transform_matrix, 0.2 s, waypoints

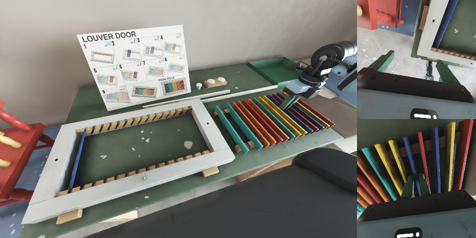R 433 -572 895, -1 -1 -100, 0 -100 1, 16. L 341 351 1029, 0 0 -100, 0 -100 0, 110. Base. Camera 203 -21 1259, 61 -18 -77, -28 -96 0
right matrix: 1.000 0.000 -0.010 0.433 0.000 -1.000 -0.007 -0.572 -0.010 0.007 -1.000 0.895; gripper: 0.016
left matrix: 1.000 0.001 0.000 0.341 0.001 -1.000 0.000 0.351 0.000 0.000 -1.000 1.029; gripper: 0.110
base: 0.000 0.000 0.000

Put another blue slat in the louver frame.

right matrix: 1.000 0.000 -0.006 0.433 0.000 -1.000 0.002 -0.572 -0.006 -0.002 -1.000 0.884; gripper: 0.000
